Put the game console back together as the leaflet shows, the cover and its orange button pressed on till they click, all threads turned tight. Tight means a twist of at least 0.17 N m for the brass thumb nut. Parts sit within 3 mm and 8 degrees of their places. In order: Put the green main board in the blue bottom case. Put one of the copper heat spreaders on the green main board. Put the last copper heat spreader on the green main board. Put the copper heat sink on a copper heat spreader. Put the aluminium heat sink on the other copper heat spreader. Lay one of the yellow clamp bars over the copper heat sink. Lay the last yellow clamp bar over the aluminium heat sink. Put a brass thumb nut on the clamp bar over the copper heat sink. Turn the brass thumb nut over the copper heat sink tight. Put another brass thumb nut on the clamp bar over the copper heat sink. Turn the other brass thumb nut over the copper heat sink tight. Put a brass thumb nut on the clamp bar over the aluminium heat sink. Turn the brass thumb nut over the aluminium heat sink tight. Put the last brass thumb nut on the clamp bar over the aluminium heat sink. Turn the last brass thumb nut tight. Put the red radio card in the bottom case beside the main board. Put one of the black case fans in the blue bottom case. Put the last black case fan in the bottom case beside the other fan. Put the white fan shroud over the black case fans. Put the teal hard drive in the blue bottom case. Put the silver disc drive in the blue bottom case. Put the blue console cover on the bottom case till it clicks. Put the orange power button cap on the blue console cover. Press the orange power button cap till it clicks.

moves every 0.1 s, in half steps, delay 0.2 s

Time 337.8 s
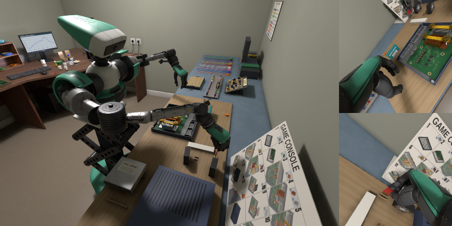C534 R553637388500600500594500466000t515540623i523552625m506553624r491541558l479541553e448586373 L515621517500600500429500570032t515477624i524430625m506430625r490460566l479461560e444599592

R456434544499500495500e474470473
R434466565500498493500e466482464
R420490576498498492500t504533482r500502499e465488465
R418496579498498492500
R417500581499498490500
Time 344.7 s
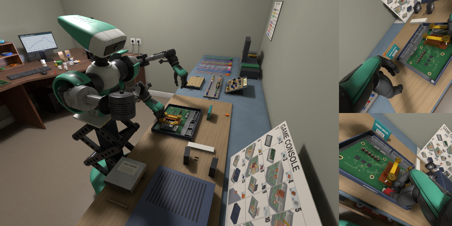C534 R481648460503600501594497465000t515540623i523552625m506553624r490543556l478542551e455580384 L515621517500600500429500570032t515477624i524430625m506430625r490460566l479461560e444599592

R503498499
R500494500
R500488500
R503484499
R504484498
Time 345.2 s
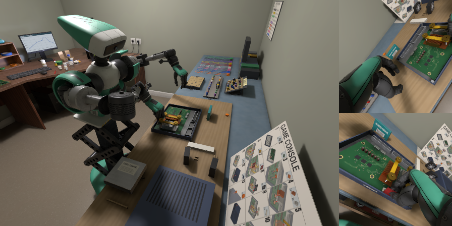C534 R481648460503600501594498465000t515540623i523552625m506553624r490543556l478542551e455580384 L515621517500600500429500570032t515477624i524430625m506430625r490460566l479461560e444599592

R505484499
R503490499
hold
hold
R500500500
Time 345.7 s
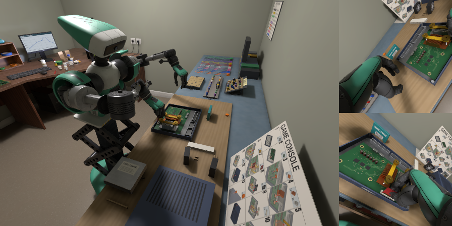C534 R482644460504600501594497465000t515540623i523552625m506553624r490543556l478542551e454579384 L515621517500600500429500570032t515477624i524430625m506430625r490460566l479461560e444599592

R500500500499500497500
R497500501493500489500
R495498501487500478500
R492500505483500474500e520486542
R491502507482500471500e522486550
R491502507483500474500e520492553
